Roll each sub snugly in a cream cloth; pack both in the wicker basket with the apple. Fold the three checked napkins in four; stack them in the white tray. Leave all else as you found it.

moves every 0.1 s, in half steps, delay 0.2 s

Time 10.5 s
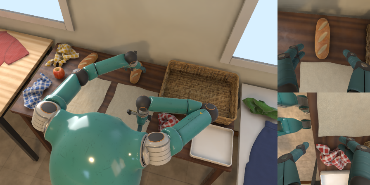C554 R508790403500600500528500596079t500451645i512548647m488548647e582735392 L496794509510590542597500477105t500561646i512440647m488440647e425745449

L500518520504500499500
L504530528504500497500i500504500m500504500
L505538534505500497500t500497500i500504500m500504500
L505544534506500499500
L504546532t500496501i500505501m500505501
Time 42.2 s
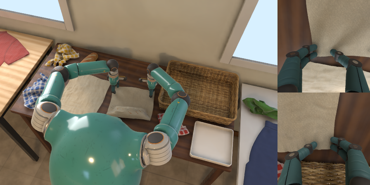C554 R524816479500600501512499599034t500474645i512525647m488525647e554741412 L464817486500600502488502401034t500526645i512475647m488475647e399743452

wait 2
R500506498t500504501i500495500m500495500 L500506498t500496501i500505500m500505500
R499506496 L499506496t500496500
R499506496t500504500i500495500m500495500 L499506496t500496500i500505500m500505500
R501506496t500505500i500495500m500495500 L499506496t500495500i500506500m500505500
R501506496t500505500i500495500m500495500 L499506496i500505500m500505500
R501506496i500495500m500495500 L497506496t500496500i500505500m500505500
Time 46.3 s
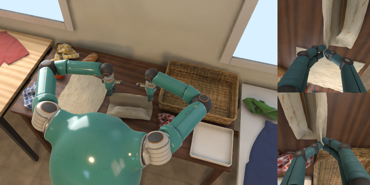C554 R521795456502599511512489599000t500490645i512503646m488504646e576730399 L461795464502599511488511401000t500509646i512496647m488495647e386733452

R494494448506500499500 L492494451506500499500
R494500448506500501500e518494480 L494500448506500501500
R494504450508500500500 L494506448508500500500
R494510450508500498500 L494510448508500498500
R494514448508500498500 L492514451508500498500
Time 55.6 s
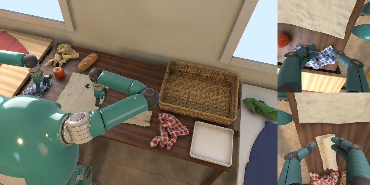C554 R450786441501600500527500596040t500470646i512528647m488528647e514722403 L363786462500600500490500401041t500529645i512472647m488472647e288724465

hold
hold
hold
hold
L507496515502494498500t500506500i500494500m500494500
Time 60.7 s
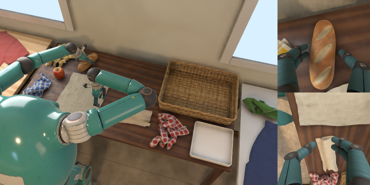C554 R448786442500600500527500596040t500470646i512528647m488528647e512722403 L411814545525588540585500447081t500549646i512451647m488451646e346746470

Lt500497500i500505500m500505500
Lt500497500i500505500m500505500
Lt500496500i500505500m500505500
Li500505500m500505500
Lt500495500i500505500m500505500
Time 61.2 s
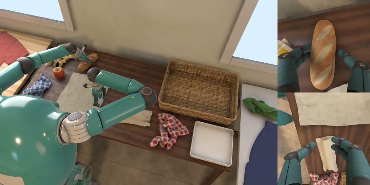C554 R448786442500600500527500596040t500470646i512528647m488528647e512722403 L411814545525588540585500447072t500547646i512458647m488458646e346746470

Lt500495500i500505500m500505500
Lt500495500i500505500m500505500
Lt500501500i500505500m500500501
Lt500501500i500505500
Li500505500
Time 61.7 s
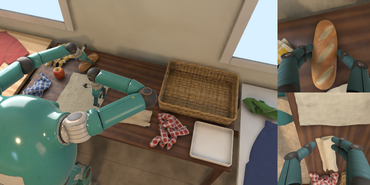C554 R448786442500600500527500596040t500470646i512528647m488528647e512722403 L411814545525588540585500447061t500542646i512465647m488463647e346746470

Li500501500
Lt500496500i500502500m500503499
Lt500494499m500504499
Li500502499
Li500503499
Lt500496500i500504499m500503499
hold
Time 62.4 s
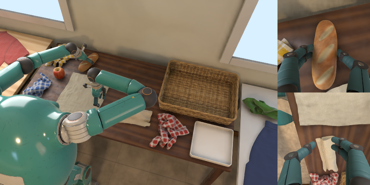C554 R448786442500600500527500596040t500470646i512528647m488528647e512722403 L411814545525588540585500447059t500542645i512468647m488464647e346746470

hold
L500486498
L499470496500502500500
L496454493500504500500
L495448487500506500500
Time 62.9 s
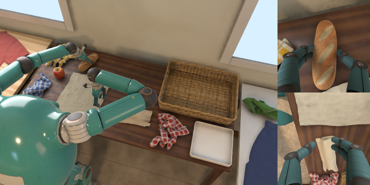C554 R448786442500600500527500596040t500470646i512528647m488528647e512722403 L411812545525588540585500447057t500541645i512469646m488465646e345746470

L494454479500510500500
L495466473500516500500
L494476458498524500500
L493478446498530500500
L495482432500534500500
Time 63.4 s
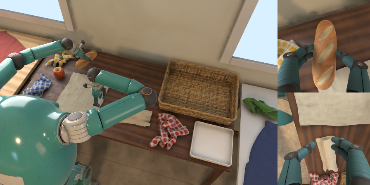C554 R448786442500600500527500596040t500470646i512528647m488528647e512722403 L410801540529588538579501439057t500540645i512469646m488465646e335742473

L495484422500534498500
L495488413498534498500
L497490411498534500500
L497492413500534500500
L496496417500534500500t500496500i500504500m500503501
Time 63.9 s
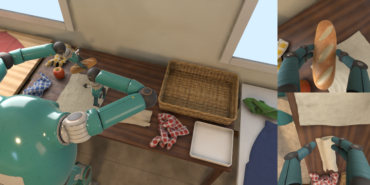C554 R448786442500600500527500596040t500470646i512528647m488528647e512722403 L409797519539588527557500418056t500540645i512470646m488465646e320742473

L495500422498534500500
L497502421498534500500m500503500
L496506419498534500500t500496499i500504499m500504499
L494508418500534500500t500495499
L494510418500532500500
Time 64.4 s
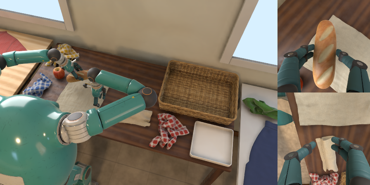C554 R448786442500600500527500596040t500470646i512528647m488528647e512722403 L408796497545588514528500404055t500540646i512470647m488466647e310742472

L495510422498532500500
L496514427498534500500
L497516433500534500500
L497518444500534500500
L497518456500532500500
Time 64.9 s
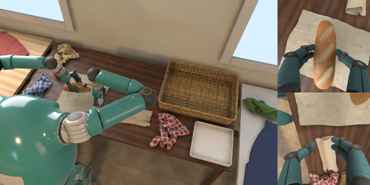C554 R448786442500600500527500596040t500470646i512528647m488528647e512722403 L407799477547588501501500400054t500539645i512471646m488466646e306744470

L497522466498524500500
L499528474498514500500
L498536480500508500500
L499542484500506500500
L500536492500506498500
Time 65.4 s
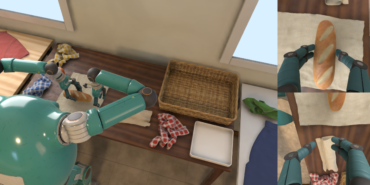C554 R448786442500600500527500596040t500470646i512528647m488528647e512722403 L407805466545588489477500403053t500539645i512471646m488467646e306746469

L500528498
L498516500
hold
hold
Lt500497500m500501500
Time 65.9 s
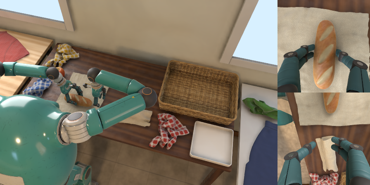C554 R448786442500600500527500596040t500470646i512528647m488528647e512722403 L406814463546588487473500404053t500539645i512471646m488467646e306751467

Lt500499500i500501500
Lt500501500i500499500m500499500
Lt500502500i500498500m500498500
Lt500504500i500496500m500496500
Lt500505500i500495500m500495500
Lt500512500i500483500m500487500
Lt500509500i500483500m500488500
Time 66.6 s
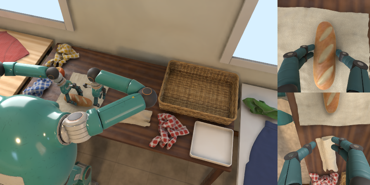C554 R448786442500600500527500596040t500470646i512528647m488528647e512722403 L406813463546588487473500404056t500540645i512470646m488465646e306751467

Lt500505500
hold
hold
hold
hold
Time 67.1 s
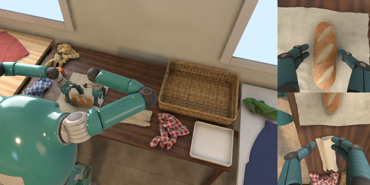C554 R448786442500600500527500596040t500470646i512528647m488528647e512722403 L406813463546588487473500404081t500550645i512453647m488452646e306751467

hold
R493504495500494500500t500503500i500499500m500499500 L496482501501500504500t500493500i500505500m500505500
R486506491500484500500t500506498i500496499m500496499 L492462500502500508500
R478510484500476500500t500502500i500499500m500499500 L486440501504500509500i500505500m500505500
R473514479500470500500t500504499i500496499m500496499 L480436500504502511500i500504500m500503500
R471516479500470500500t500501500i500499500m500499500 L476450501505506513500t500504500i500501500m500501500
R474516481500472502500t500504499i500497499m500497499 L473474497507512513500t500498500i500505500m500505500
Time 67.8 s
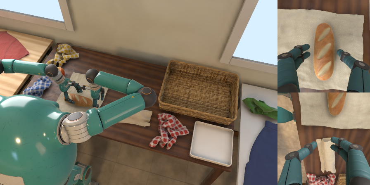C554 R445788440501600500517500599034t500474645i512526646m488526646e511724405 L404806463542590489473500404072t500544645i512456646m488456646e306746469

R476516482498476502500t500499501i500500501m500501501 L467490490509520513500t500500501i500501500m500501500
R478514482498478500500 L461498487511526512500t500495500i500503500m500503500
R480514482500480500500i500501501m500501501 L457500480511528512500t500499500i500499500m500499500
R480514483500480500500t500499500 L452500475511530512500
R482514483500480500500 L449500471511530512500
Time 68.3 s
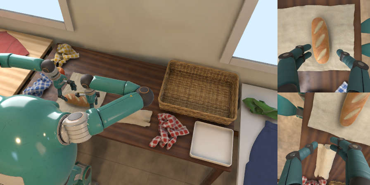C554 R438792435500600500492500600033t500475645i512525647m488525647e508728408 L396799462530595491460504409068t500543646i512459646m488459646e305738471

R482514483500480500500 L449502467513530512500
R482516483500482500500 L450502463513528512500
R482518483500482500500 L452502463511528512500
R483520485500480500500 L454502464511528512500
R483524485500480502500 L458504463511530512500
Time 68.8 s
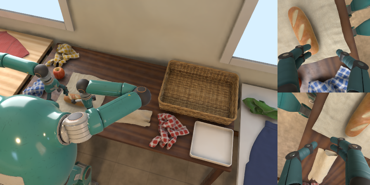C554 R433796430500600500474500597034t500474646i512525647m488525647e505731411 L383799454517598495436507424068t500543646i512458646m488458646e300734471

R480532482502480502500 L464518462509530513500
R480536482504480501500 L468532463506530511500
R485534485502482502500 L476536470504524509500
R490528490502488502500 L483530477502518508500
R495516493502494502500 L491516487
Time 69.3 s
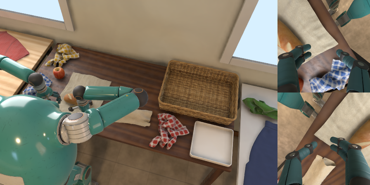C554 R428803426500600501457499590034t500474645i512525647m488525647e502738413 L372803444506600501417505445068t500543646i512458646m488458646e300734471

hold
R500500500 L500500500500500500500
hold
Rt500501500i500499500m500499500 Lt500496500i500504500m500504500
R500502500t500504499i500496499m500496499 L502504500t500488500i500512500m500512500
R498506498t500501500i500499500m500499500 L502508498t500488500i500512500m500512500
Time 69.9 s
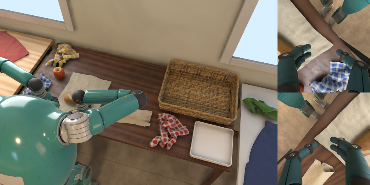C554 R427807424499600503452497588034t500474645i512525647m488525647e501741413 L369807441502600501413503452068t500543646i512458646m488458646e301737470

R498512498 L500512498t500488500i500512500m500512500
R498514498 L500514498t500499500i500501500m500501500
R496514499 L502516498502500498500t500496499i500503500m500503500
R496514499 L502518498t500496500i500503500m500503500
R498516498 L500518498t500495500i500505500m500505500
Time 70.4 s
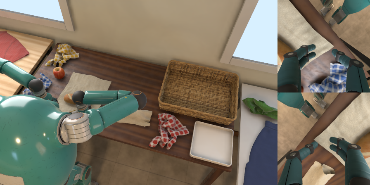C554 R427809424499600503452497588031t500476645i512523647m488523647e501742413 L369810441502600501413503452042t500530646i512471647m488471647e301739470

R500518498 L500518498t500496500i500505500m500505500
R500518500 L500518500i500502500m500502500
R500518500e500504498 L500518500t500496499i500503499m500503499
R500518500e500504498 L500518500t500498500i500501500m500501500
R500514500e500504498 L500514500t500496499i500503499m500503499
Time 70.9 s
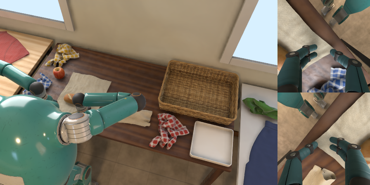C554 R426814424499600503452497588031t500475645i512524647m488524647e500745412 L369814440503600502413504452033t500525645i512475646m488475646e301742469

R500510500 L500510500t500501501i500500501m500500501
R500506500 L502506500
Lt500503501
hold
Lt500503501
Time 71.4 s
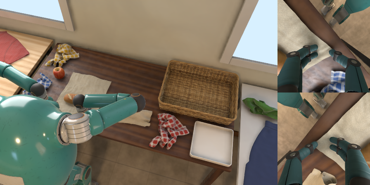C554 R426817424499600503452497588031t500475645i512524647m488524647e500746412 L369817440503600502413504452029t500522645i512477646m488477646e301744468

R500504502502500502500 Lt500504501
hold
hold
R500504502t500503501i500495500m500495500 L500504502t500498501i500505500m500505500
R499504504t500504501 L502504502t500497501i500506500m500506500
Ri500495500m500495500 Lt500496501i500506500
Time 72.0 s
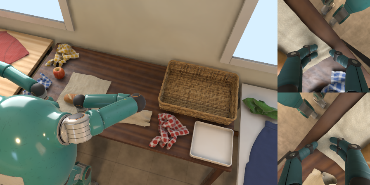C554 R426817424498600503452497588031t500475645i512523647m488524647e500746412 L370817440503600502412503452030t500523645i512476647m488476647e301744469

R497504507t500505500i500495500m500494500 L505504503t500495500i500506499m500506499
R497506507t500506500i500495500m500495500 L505504505t500495500i500506500m500506500
R497506507t500506500i500495500m500494500 L505506505t500495500i500506500m500506500
R497504507t500505500i500494500m500494500 L505504505t500496500i500505500m500505500
R498504509t500505500i500494500m500494500 L505504503t500496501i500506500m500506500
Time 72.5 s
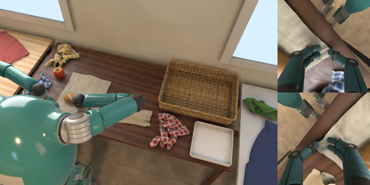C554 R426817424499600503452497588018t500480646i512516647m488516647e499746412 L370817440503600502413503452016t500518645i512485647m488485647e302744469

Rt500505500i500494500m500494500 L505504503t500496501i500506500m500506500
R497504507t500505500i500494500m500494500 L505504503t500496501i500505500m500505500
Rt500505500i500494500m500494500 L505504503t500495500i500506499m500506499
R499504504t500505500i500494499m500494499 L505504503t500495500i500506500m500506500
Rt500504500i500494499m500494499 Lt500495500i500506500m500505500
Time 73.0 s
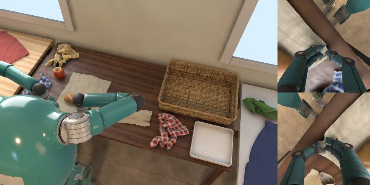C554 R425817426498600503452496588003t500488645i512508647m488508647e499746413 L371817441503600502413503452002t500511645i512492647m488492647e303744469

R500504502t500504501i500494500m500495500 Lt500496500i500505500m500505500
Rt500505500 Lt500496500
Rt500504498i500497498m500496498 Lt500498499i500503499m500502499
Rt500509496i500493496m500492496 Lt500495498i500506498m500505498
Rt500510496i500492496 Lt500492496i500508496m500506497
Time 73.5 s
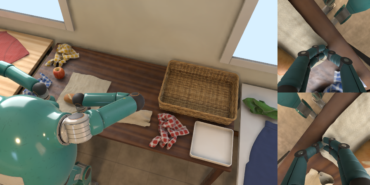C554 R425817426498600503452496587000t500491647i512504648m488504648e499746413 L372817441503600502413504452000t500507646i512496648m488497647e303744469

Rm500492497 Li500508497
R502502500t500509497 L498502502
R502496502498500498500 L498494502498500502500t500495498
R505488505494500499500 L497484507497500505500
R506476511492500500500 L498474511495500505500
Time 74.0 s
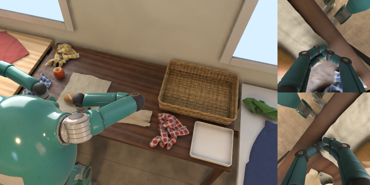C554 R425817426498600503452496588000t500492646i512504647m488504648e499746413 L372817441503600501413503452000t500503644i512500646m488499646e303744469

R507470513492500500500 L501468514493500505500
R507470515492500500500 L501468516491500504500
R510474518490500500500 L502472518491500504500
R511474522490500502500 L502474522493500504500t500502501i500496500m500497500
R509474523490500502500 L503474526493500504500
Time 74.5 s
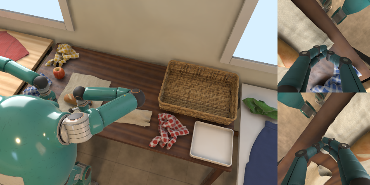C554 R426810429499600496452503588000t500492646i512503647m488504648e499741415 L372810445499600495413497452000t500504644i512500647m488499646e303738471

R509476527492500502500 L505474527490500502500
R509478525492500502500 L505478527492500502500t500501501i500499500
R508484521495500503500 L505484524494500501500t500500501i500500499m500501500
R507490515496500501500 L503490516496500503500m500501500
R504496507498500500500 Lt500502500i500499500m500499500
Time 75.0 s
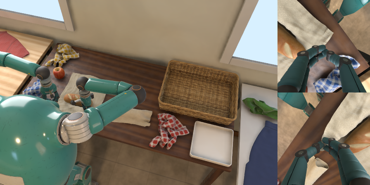C554 R429803435497599488452509587000t500492646i512503647m488504648e500736416 L373803451497599488413492452000t500503644i512497646m488497646e303732472

Lt500503500
hold
Lt500501500i500501500m500501500
Lm500501500
hold
R502502500
Lt500501500
Li500499500m500499500
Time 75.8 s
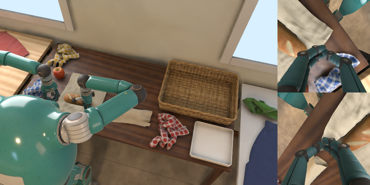C554 R429802437496599487451510587000t500492646i512503647m488504648e500734416 L373802453496599487413490452000t500503644i512497646m488497646e303731472

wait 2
L503502495t500502500i500498500m500498500
L506504491504500497500t500511502i500490501m500490501
L509508486505500497500t500521502i500480501m500480501
L511508482507500496500t500525502i500477501m500481501
L512508479507500496500t500517500i500482500m500482500
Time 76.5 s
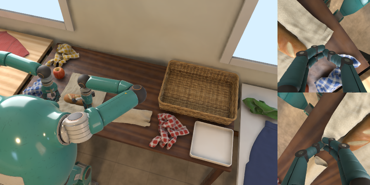C554 R430802437496599487451510587000t500492646i512503647m488504648e500735416 L374803451497599489413492452000t500509644i512493646m488493646e304732472

L512510479507500496500
L512510479507500496500i500496500m500494500
L512510479509500496500m500498500
L512510479509500496500
L512508479507500496500t500499501
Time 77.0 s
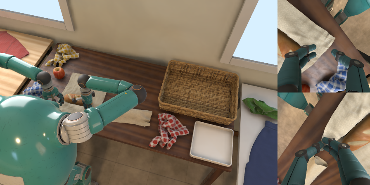C554 R430802437496599487451510587000t500492646i512503647m488504648e500735416 L377805446500600496413498452040t500529645i512472647m488472647e308735473

L511506482505500497500i500501500m500501500
L508506488504500497500
hold
hold
hold
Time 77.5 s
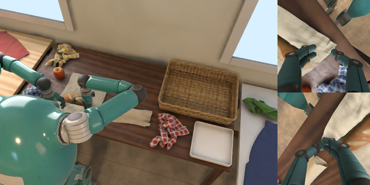C554 R430802437496599487451510587000t500492646i512503647m488504648e500735416 L380807442503600502412503452039t500528646i512473647m488473647e312739473

L500506498
L501512494
L500520492
L500524492
L500526492
L501524494
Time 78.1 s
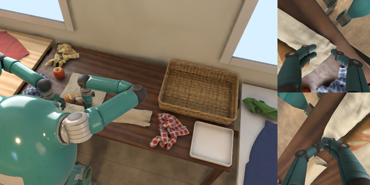C554 R430802437496599487451510587000t500492646i512503647m488504648e500735416 L380810441503600501412503452039t500528646i512473647m488473647e312741472

L502520498
L500518500
L500516500
L500512500
L500508500
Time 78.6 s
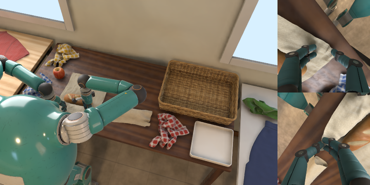C554 R430802437496599487451510587000t500492646i512503647m488504648e500735416 L380816440503600501412503452039t500528646i512473647m488473647e313745471

L500506500
hold
hold
L502504502t500495500i500506500m500505500
L505504503
Li500506500m500505500
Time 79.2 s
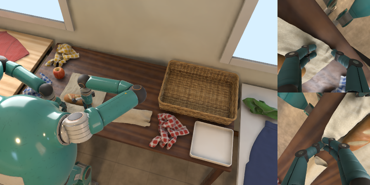C554 R430803437496599487451510587000t500492646i512503647m488504648e500735416 L380817440502600501412503452038t500528645i512473647m488473647e313745471

L505504503t500495500i500506500m500505500
L505504505t500495500i500506500m500505500
L507504505i500506500m500505500
Lt500495500i500506500m500505500
L505504503t500495500i500506500m500505500
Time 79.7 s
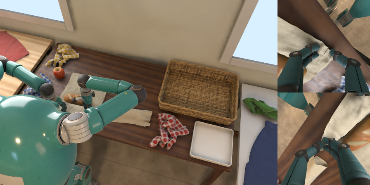C554 R430802436496599487451510587000t500492646i512503647m488504648e500735416 L381817440502600501412503452025t500523645i512481647m488480647e314745471

L505504503i500506500m500505500
L505504503t500496500i500506500m500505500
L505504503t500496501i500506500m500505500
L503504504t500496501i500506500m500505500
L503504504t500495500i500506500m500506500
